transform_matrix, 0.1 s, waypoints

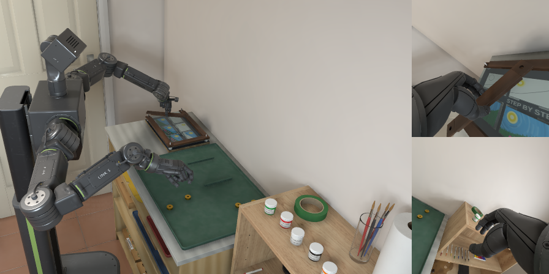R 462 -389 1159, 42 -4 -91, 90 -8 42, 29, tips 13 19 105, 20 60 105, 5 60 105, -8 34 55, -18 32 50. L 512 502 931, 0 -1 -100, -30 -95 1, 21, tips 12 -22 105, 19 -56 105, 5 -56 106, -9 -36 47, -18 -35 43. Base. Camera 288 -1463 2000, 19 83 -52, 98 -19 6
right matrix: 0.084 0.905 0.417 0.462 0.996 -0.076 -0.036 -0.389 -0.001 0.419 -0.908 1.159; gripper: 0.029; thumb: 0.013 0.019 0.105; index: 0.020 0.060 0.105; middle: 0.005 0.060 0.105; ring: -0.008 0.034 0.055; little: -0.018 0.032 0.050
left matrix: 0.952 -0.305 0.003 0.512 -0.305 -0.952 -0.014 0.502 0.008 0.013 -1.000 0.931; gripper: 0.021; thumb: 0.012 -0.022 0.105; index: 0.019 -0.056 0.105; middle: 0.005 -0.056 0.106; ring: -0.009 -0.036 0.047; little: -0.018 -0.035 0.043
base: 0.000 0.000 0.000

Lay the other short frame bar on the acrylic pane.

right matrix: 0.090 0.907 0.412 0.462 0.996 -0.081 -0.039 -0.390 -0.002 0.414 -0.910 1.158; gripper: 0.030; ring: -0.008 0.035 0.054; little: -0.018 0.032 0.049
left matrix: 0.973 0.229 0.005 0.511 0.229 -0.973 -0.004 0.594 0.004 0.005 -1.000 0.921; gripper: 0.007; thumb: 0.013 -0.035 0.102; index: 0.019 -0.051 0.104; middle: 0.005 -0.048 0.104; ring: -0.008 -0.035 0.048; little: -0.017 -0.034 0.044
